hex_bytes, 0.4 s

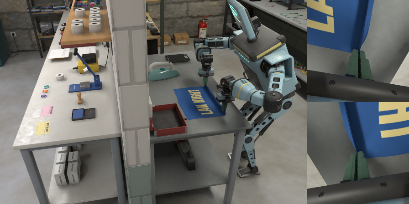R 384 1030 1888, 1 100 -1, -99 1 -16, 3. L 449 1031 1523, 0 100 0, 99 0 16, 2. Base. Camera 1074, -1 53 85, 100 2 0

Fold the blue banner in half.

8028A576B800800800F7C7FF761768800800800FA0800800800
